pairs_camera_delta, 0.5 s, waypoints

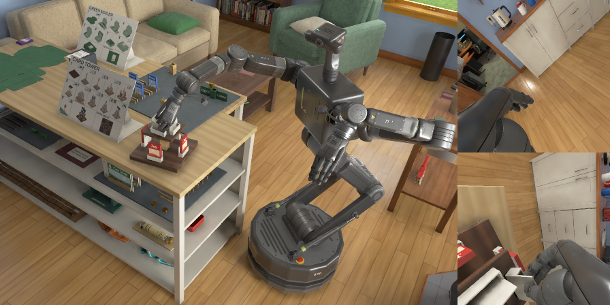R -277 -111 1760, -52 40 76, -23 78 -58, 0, tips 15 38 124, 23 54 125, 5 51 125, -10 43 56, -22 42 51. L 315 62 1429, -7 79 61, 65 -42 63, 96, tips 15 12 123, 21 -106 124, 4 -106 125, -13 -107 122, -28 -104 102. Base. Camera 1183, 7 -79 -60

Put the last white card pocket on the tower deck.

R: position x=+2 y=-1 z=+4 rotation rx=-8.5 ry=-1.0 rz=-0.5 thumb thumb_x=+0 thumb_y=+9 thumb_z=-3 index index_x=-1 index_y=-3 index_z=-1 middle middle_x=+1 middle_y=-5 middle_z=-2 ring ring_x=+0 ring_y=+0 ring_z=+0 little little_x=+1 little_y=+0 little_z=+1 | L: position x=+0 y=+0 z=+0 rotation rx=+0.0 ry=-0.1 rz=+0.1 | base forward=+0 left=+0 turn_left=+0.0
